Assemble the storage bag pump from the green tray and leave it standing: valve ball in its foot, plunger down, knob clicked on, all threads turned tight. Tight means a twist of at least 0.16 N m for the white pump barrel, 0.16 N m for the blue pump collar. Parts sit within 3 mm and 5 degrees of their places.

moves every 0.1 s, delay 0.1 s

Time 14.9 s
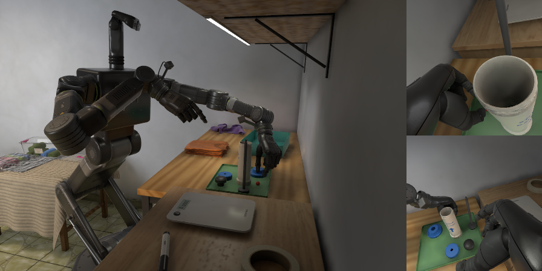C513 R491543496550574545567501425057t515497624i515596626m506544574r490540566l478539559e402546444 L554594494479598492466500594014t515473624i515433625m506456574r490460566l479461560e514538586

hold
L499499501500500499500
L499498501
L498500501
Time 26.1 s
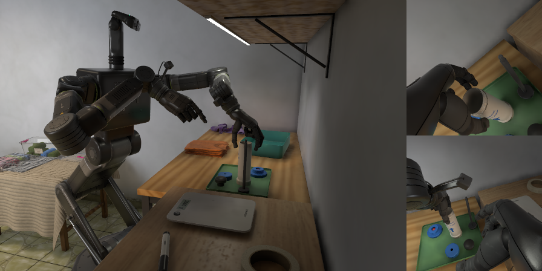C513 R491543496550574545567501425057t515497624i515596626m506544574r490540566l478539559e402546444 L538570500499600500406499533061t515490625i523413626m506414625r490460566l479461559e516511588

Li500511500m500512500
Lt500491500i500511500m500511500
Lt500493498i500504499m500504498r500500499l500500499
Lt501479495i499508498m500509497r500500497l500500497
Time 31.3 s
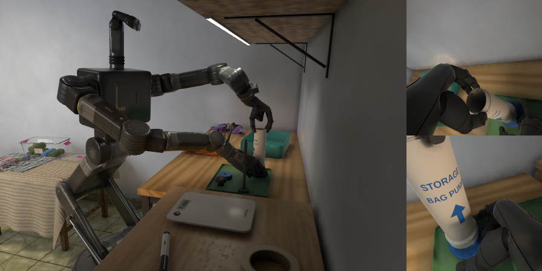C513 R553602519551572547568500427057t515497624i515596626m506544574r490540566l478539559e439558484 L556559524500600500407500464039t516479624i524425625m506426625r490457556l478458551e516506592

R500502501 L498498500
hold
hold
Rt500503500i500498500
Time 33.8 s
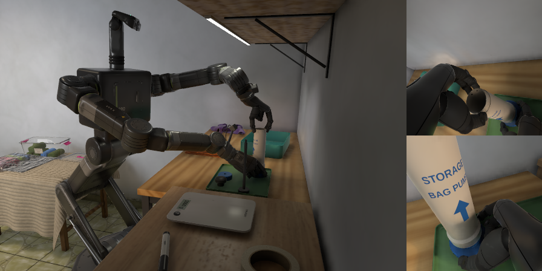C513 R554603520551572547568500427044t515506625i515587626m506545563r490542556l478541551e441557485 L556559523500600500407500464039t516480624i524425625m506426625r490457556l478458551e516506592

L497499494502500499500
L497499494503500499500
L498500497e498499494
L499502500e499499498
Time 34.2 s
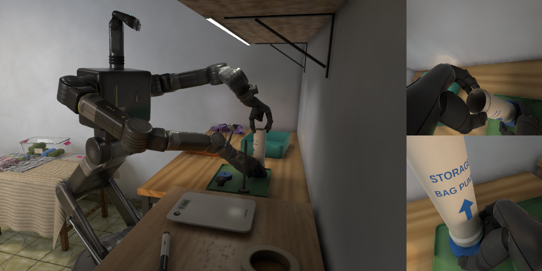C513 R554603520551572548568500427044t515506625i515587626m506545563r490543556l478542551e441557485 L555559522501600503407502464039t516480624i524425625m506426625r490457556l478458551e515506590

L499504500e500501498
L499505500e500502499
L498506499
L499504499
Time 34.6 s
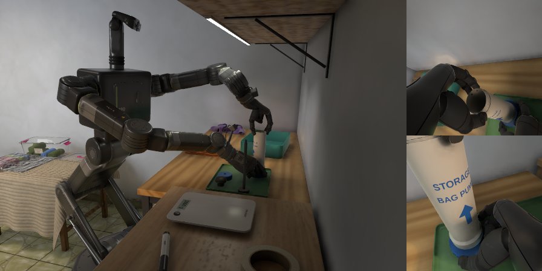C513 R554603520551572547568500427044t515506625i515587626m506545563r490543556l478542551e441557485 L555561522501600503407502464039t516480624i524425625m506426625r490457556l478458551e515506589

L498505500
R499499500 L499498500t501478494
hold
hold
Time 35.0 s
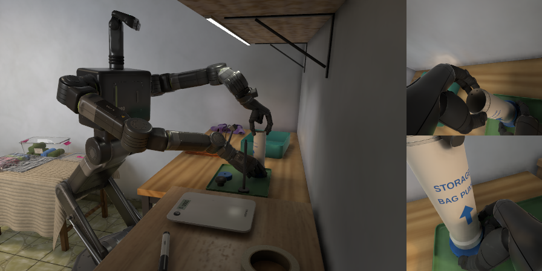C513 R554603520551572547568500427044t515507625i515587626m506545563r490543556l478542551e441557485 L555562522501600503407502464039t516480624i524425625m506426625r490457556l478458551e515507589

L498499500
hold
hold
L499499500500523500500
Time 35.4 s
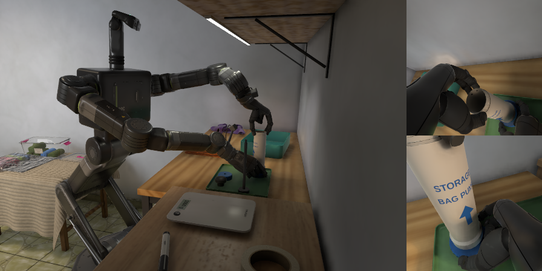C513 R554603520551572547568500427044t515507625i515587626m506545563r490543556l478542551e441557485 L555561522501600503407502464039t516479624i524425625m506426625r490457556l478458551e515507589

L499499501500546500500t500483496i499509498m500508498
L499499503500561500500t500486498i499508499m500507499e509504558
L500499502499563500500t500489498i499506499m500505499
L500499501499560500500t500490499e502508548
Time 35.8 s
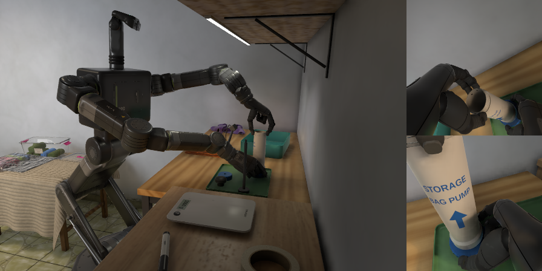C513 R554603520551572547568500427044t515507625i515587626m506545563r490543556l478542551e441557485 L556561522502600502402502520039t516480624i524425625m506426625r490457556l478458551e517507602

L500499500499556500500t500492499i499505499m500504499e500506536
L500499500499551500500t499492499
L500499500499547500500t499492499
L501499500499545500500i499504499m501503499
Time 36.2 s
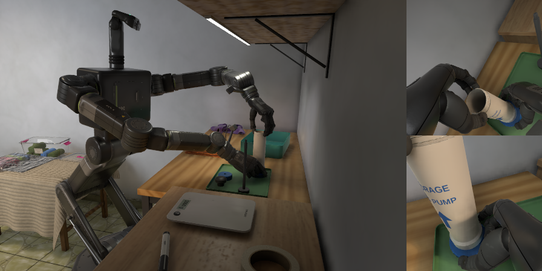C513 R554603520551572547568500427044t515507625i515587626m506545563r490543556l478542551e440557485 L556562522503600500440502580040t516480624i523425625m506426625r490457556l478458551e518509616

Rt500530496i503470496 L500499500499545500500t500496500i500502500m500502500
L501499499499545500500t501500500i500500501m499500500e503527484
L500499499499545500500t500501500i500499500m500499500
L499500499499532500500t499502500i500499500m500498500
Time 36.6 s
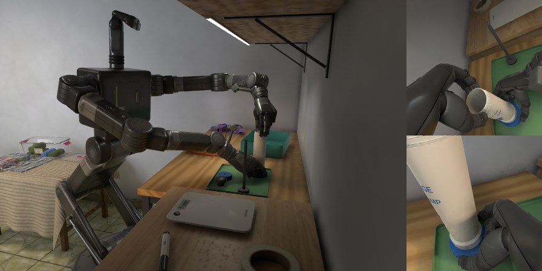C513 R554603520551572547568500427044t515507625i516587626m506545563r490543556l478542551e440557485 L556562522502600498493502600042t517481625i524424626m505425626r490457556l478458551e519517616

Lt499502500i500498500m501497500
L498499500501490499500t499503500i500497500m500496500
L498499501501470499500t499507500i500495500m500494500r500501502l500501503
L498498501500457500500t499505500i500497500r500502506
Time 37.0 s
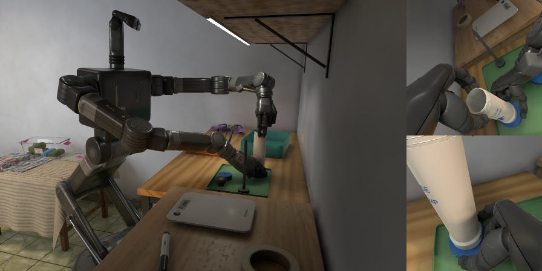C513 R554603520551572548568500427044t515507625i516587626m506545563r490543556l478542551e440557485 L557562522502600498505502600048t516484625i524421626m506422626r490457556l478458551e519521611

L497498501499454500500i500498500r500501505l501502506
L497498499499454500500r500501503
L497499499500453500500r500502504l500500503
L497499499500452500500l500500502
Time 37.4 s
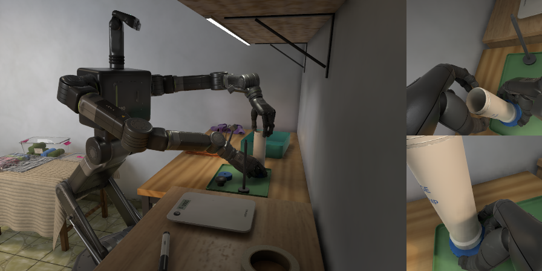C513 R554603520551572547568500427044t515507625i516587626m506545563r490543556l478542551e440557485 L556562522503600499448502585056t515489625i524418626m506418626r490459561l479461557e518516618

L497498499500450500500r500501503l500500502e500486477
L497498499500446500500r500500502
L498498498501441500500
L498499498501437500500r500499501e495492442
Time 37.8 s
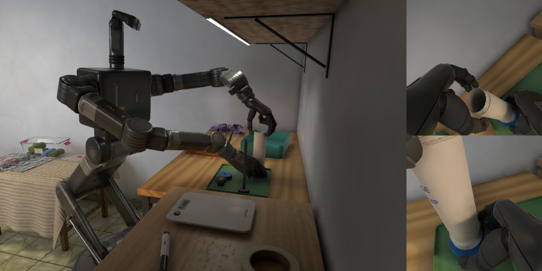C513 R554603520551572548568500427044t515507625i516587626m506545563r490543556l478542551e440557485 L556562522502600500406502535056t515489625i524418626m506418626r490461565l478461559e518511611

L498500498501437500500
L498503499500454500500
L499507499498476501500
L500507500
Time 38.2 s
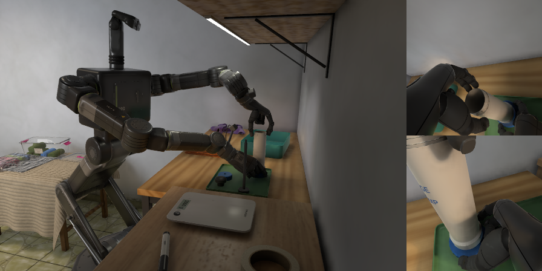C513 R554603520551572548568500427044t515507625i516587626m506545563r490543556l478542551e441557485 L556562521502600501405502470056t515489625i524418626m506418626r490460566l478461559e516509591

L500503501
L499500500
Lt500499500i500502500m500502500
Lt500493500i500505500m500505500
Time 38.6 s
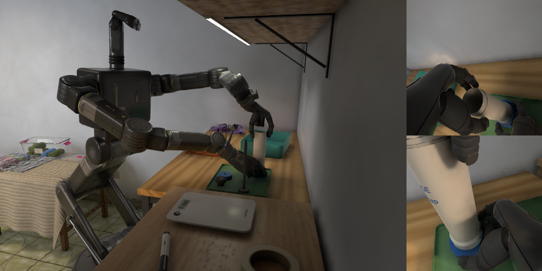C513 R554603520551572548568500427044t515507625i516587626m506545563r490543556l478542551e441557485 L556564522501600500407501464056t515489625i524418626m506418626r490460566l478461559e516511591

Lt500491500m500505500
Lt500496500i500505500m500505500
Lt500500499i500505500m500505500
Rt502530496 Lt500491498i500505499m500505498r500500499
